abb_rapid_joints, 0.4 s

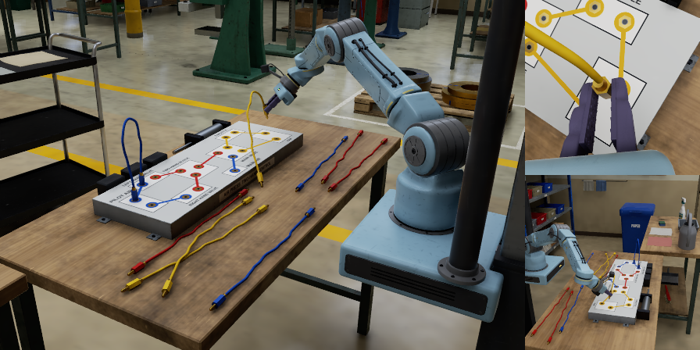R joints 33 61 -16 61 -92 -80 -88, 678 -342 134, 54 44 -72, 64 -77 0, 14. Torso joints 569. Base. Camera -180 1164 685, 46 -79 -42, -86 -50 1
MoveAbsJ [32.8,61.3,-15.6,60.8,-92.4,-80.0,-88.1], vmax, fine, tool0;
g_MoveTo 14.1;
Set_torso [568.8];
Set_base [0.0,0.0,0.0];

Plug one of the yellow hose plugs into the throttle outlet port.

MoveAbsJ [30.8,67.1,-10.5,55.9,-82.9,-69.8,-90.9], vmax, fine, tool0;
g_MoveTo 0.0;
Set_base [-0.1,0.1,0.0];
